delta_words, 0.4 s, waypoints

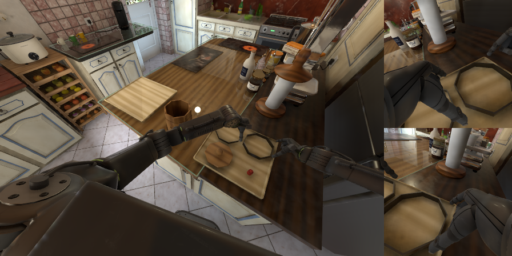R 405 556 307, -38 89 25, 54 0 84, 60, tips 12 -10 103, 13 89 104, 5 36 62, -8 34 56, -18 33 50. L 265 534 382, 33 91 -24, -58 0 -82, 61, tips 13 11 103, 13 -89 104, 5 -37 63, -9 -34 56, -18 -33 50. Base. Head 18 52. Camera 611, 0 79 61, 100 0 0

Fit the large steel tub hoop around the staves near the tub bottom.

R right 0 tipaway 0 open 1t500500501m500500500r500500500l500500500 L right 25 down 22 near 1 tipnear 1 ccw 3 tipright 2t500500500i500500500m500500501r500500501l500500500 B500500500 E500500
